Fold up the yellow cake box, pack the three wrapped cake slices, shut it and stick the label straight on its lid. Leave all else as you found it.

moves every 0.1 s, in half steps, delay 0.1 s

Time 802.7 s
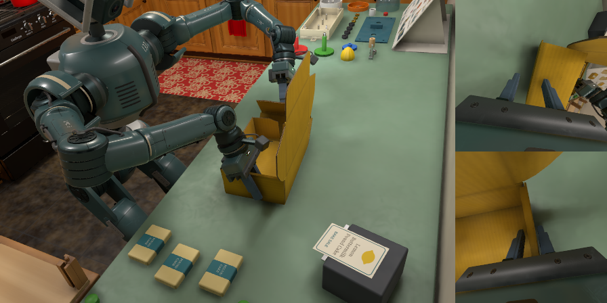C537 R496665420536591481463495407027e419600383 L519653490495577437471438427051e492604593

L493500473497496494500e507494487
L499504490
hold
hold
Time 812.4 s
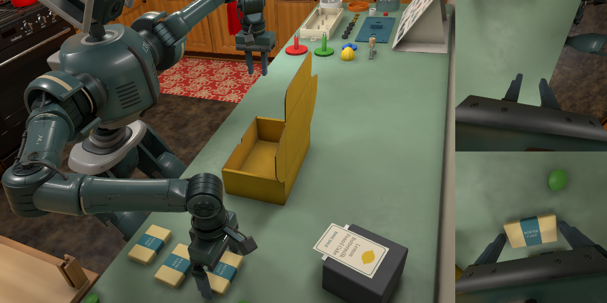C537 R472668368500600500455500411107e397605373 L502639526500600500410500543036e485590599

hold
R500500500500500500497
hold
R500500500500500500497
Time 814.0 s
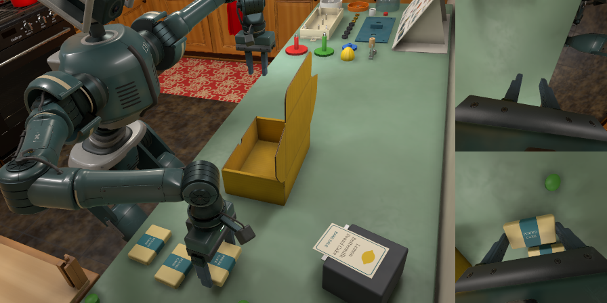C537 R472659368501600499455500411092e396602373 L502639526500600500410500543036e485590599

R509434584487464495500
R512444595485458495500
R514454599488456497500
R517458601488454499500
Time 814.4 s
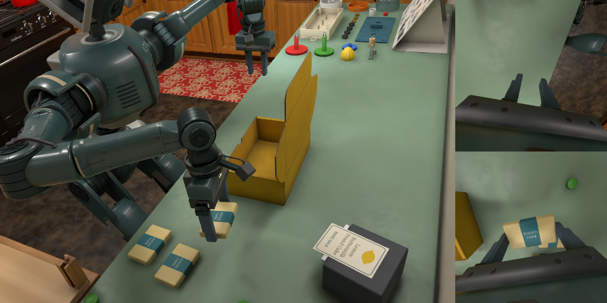C537 R474645385505599491479492402092e397594374 L502639526500600500410500543036e485590599

R519462601490454501500
R523468600492454503500e553468531
R529474602495452507500
R533478601497450508500
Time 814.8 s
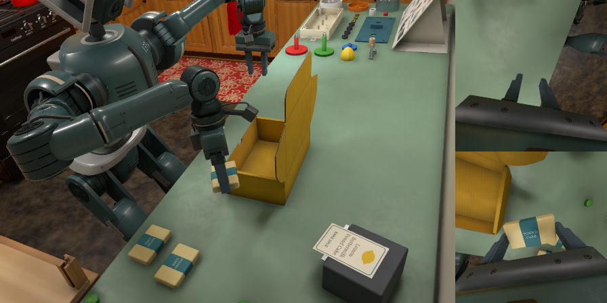C537 R478636408509598485515484402092e407588379 L502639526500600500410500543036e485590599

R536484599499448508500
R540492598501446510500
R546500598505444510500
R552508593507444511500
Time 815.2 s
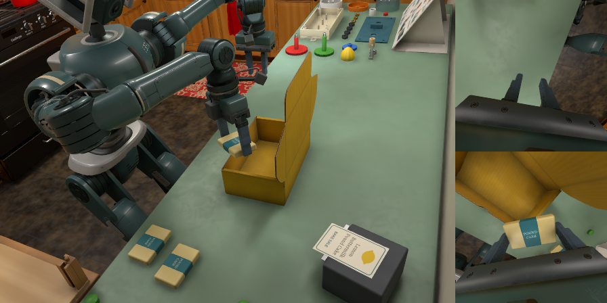C537 R486633430508599487553485416092e422584390 L502639526500600500410500543036e485590599

R555516587507446511500
R559524584509446509500e566518570
R563532582511452507500e560522572
R562536576509462505500
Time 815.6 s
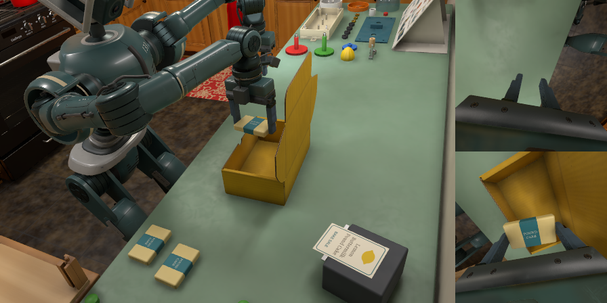C537 R497636450502600495583496445092e438588405 L502639526500600500410500543036e485590599

R548528555504480502500
R530516533502494500500
R518508518
R513506511
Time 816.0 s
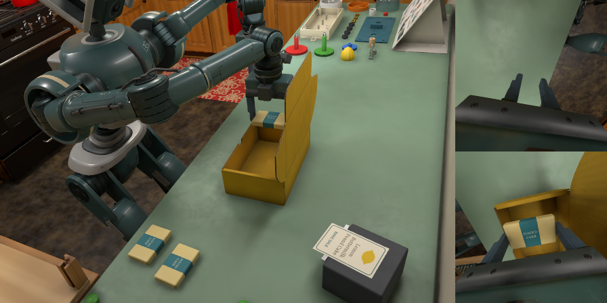C537 R507642463499600500592500461092e447592418 L502639526500600500410500543036e485590599

R509504507
R505502506
hold
hold
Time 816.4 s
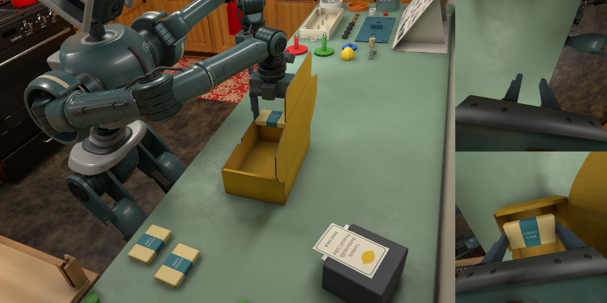C537 R509643466500600500592500461092e448593421 L502639526500600500410500543036e485590599

hold
R504536498
R508572495
R506586495
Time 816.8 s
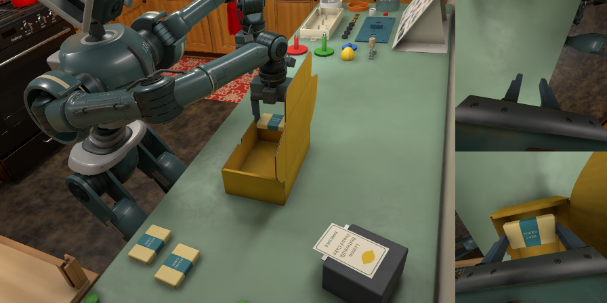C537 R510646465500600500592500461092e449594421 L502639526500600500410500543036e485590599

R502580498
R500562500
R500544500
R500530500
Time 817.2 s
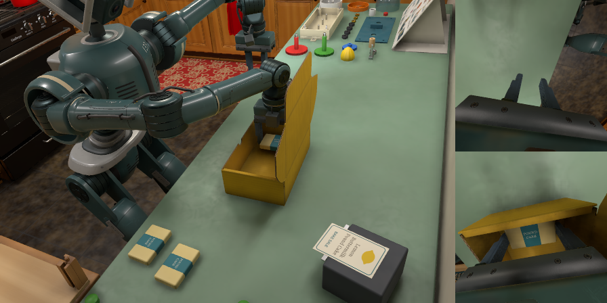C537 R511664465500600500592500461092e450603420 L502639526500600500410500543036e485590599

R500518500500500500510
R500508500500500500509
hold
hold
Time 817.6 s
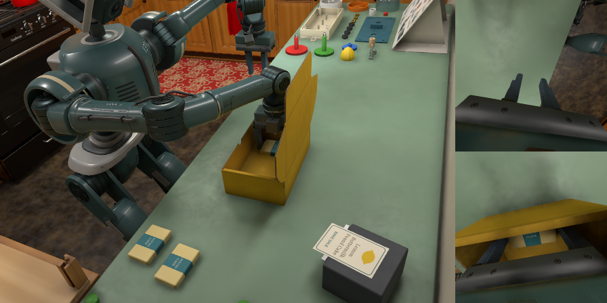C537 R511668465500600500592500461101e450605420 L502639526500600500410500543036e485590599

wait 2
R500488500
R500472500
R500444500
R500420502
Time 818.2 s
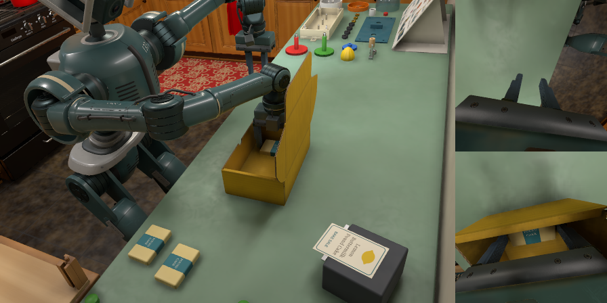C537 R511665465500600500592500461101e450604420 L502639526500600500410500543036e485590599

R498408502
R490410497500504500500
R463428472498518498500
R436450442498532496509
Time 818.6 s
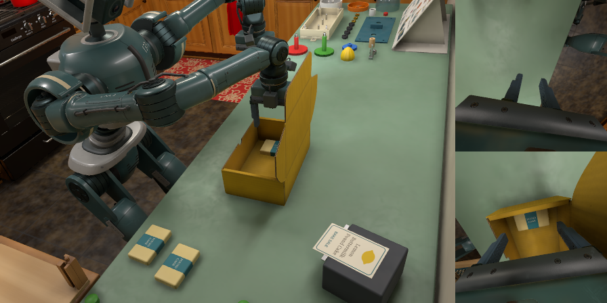C537 R510646465500600500591500460101e448595420 L502639526500600500410500543036e485590599

R424470424498542496500
R421482418498548498500
R423490414500550498500
R426494409500550498500e417488420
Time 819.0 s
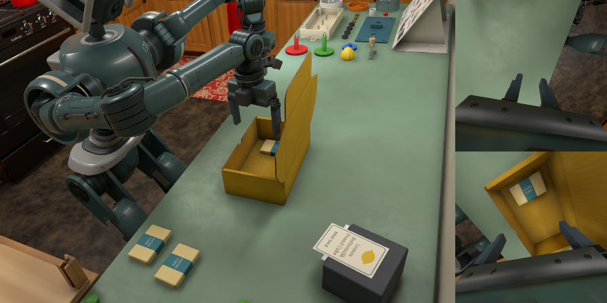C537 R495638450503600497576496435110e436589401 L502639526500600500410500543036e485590599

R430498405500550500500
R434502406502550500500
R438504404502552500500
R440506404502552500500
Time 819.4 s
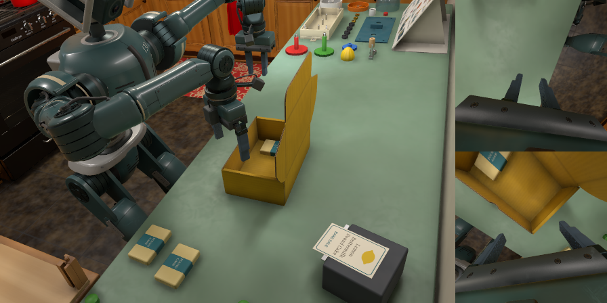C537 R480637429504600497546495411110e417588385 L502639526500600500410500543036e485590599

R442510404504550502500
R443514401504550502500
R446516403502552502500e415518473
R446518403502552502500e420516480
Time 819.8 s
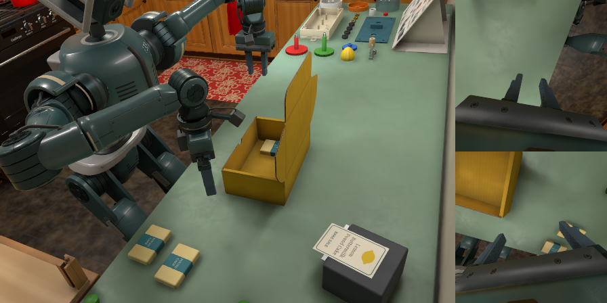C537 R467639407503600498508498400110e397592375 L502639526500600500410500543036e485590599

R448522403502550502500
R448530403502550502500
R450542411502546502500
R456550424500538504500
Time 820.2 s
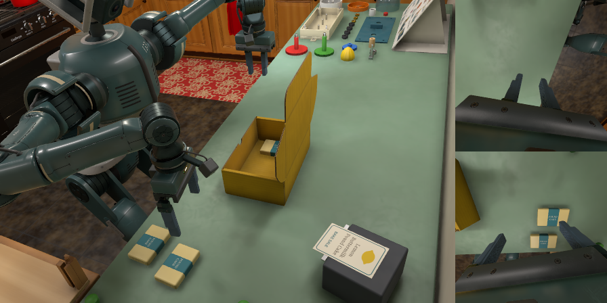C537 R455644385501600500469500405110e380597371 L502639526500600500410500543036e485590599

R473546455500522502500
R492534485
R500526500
R502518500
